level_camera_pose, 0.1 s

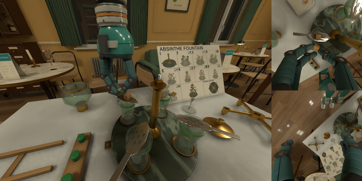R 343 -160 17, 0 100 0, -91 0 42, 126, tips 0 -75 146, 12 74 147, -12 74 147. L -46 126 229, 0 100 1, 90 0 -44, 5, tips 0 11 145, 12 -16 147, -12 -6 146. Base. Head 25 30. Camera 300, 0 50 87, 100 0 0
R586460254500600500409500542126t500500500i500500500m500500500 L488531307500600501590500456005t500500500i500500500m500500500 B500500500 E500500

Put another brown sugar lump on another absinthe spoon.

L493533295500600500594500466000t500497499i500505499
